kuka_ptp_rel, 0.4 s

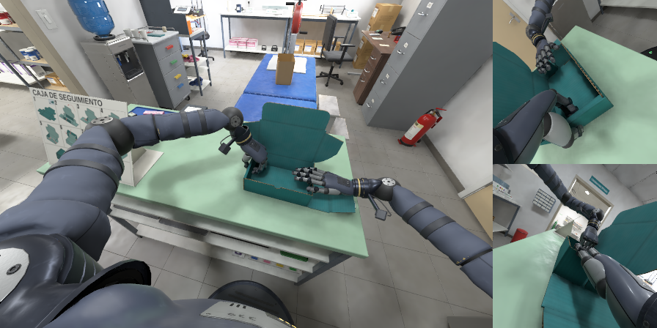R joints 47 46 -65 82 139 -56 -84, 496 -110 3, -8 58 -81, 12 82 57, 30, tips 55 104 75, 27 143 97, 4 154 102, -18 145 97, -39 121 87. L joints 79 39 -90 89 101 -61 -48, 529 118 31, 4 15 -99, 2 99 15, 8, tips 16 -33 123, 22 -55 123, 6 -56 122, -10 -42 51, -22 -42 50. Torso joints 687. Base. Head 16 49. Camera 117 21 537, 64 19 -75, 28 -96 0

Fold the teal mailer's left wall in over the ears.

R: PTP_REL {A1 0.22, A2 -0.01, A3 -0.08, A4 0.68, A5 -0.28, A6 0.51, A7 0.65}
R: GRIP(31.8)
R: SET_thumb({thumb_x 1.5, thumb_y -0.2, thumb_z -0.3})
L: PTP_REL {A1 0.28, A2 0.75, A3 0.61, A4 0.87, A5 0.41, A6 -0.13, A7 0.04}
L: GRIP(0.8)
L: SET_thumb({thumb_x 0.0, thumb_y 6.2, thumb_z 2.0})
L: SET_index({index_x 1.0, index_y -3.9, index_z 1.0})
L: SET_middle({middle_x 0.0, middle_y -4.1, middle_z 1.2})
L: SET_little({little_x 0.5, little_y 1.0, little_z 1.8})
